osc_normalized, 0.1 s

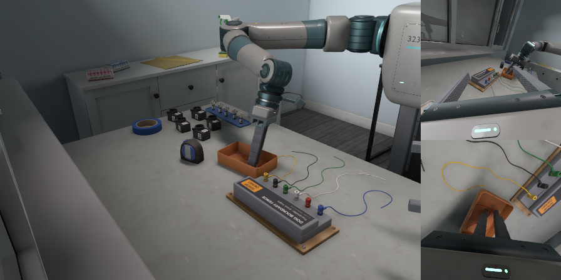R 582 -281 29, 30 -4 -95, 88 39 26, 18. L 620 143 173, 33 -94 -7, -86 -33 38, 128. Camera 1253 281 515, -60 -67 -43, -73 68 -4

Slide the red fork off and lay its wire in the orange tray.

[0.000, 0.000, 0.000, 0.000, 0.000, 0.000, 0.72, 0.000, 0.000, 0.000, 0.000, 0.000, 0.000, -1.00]
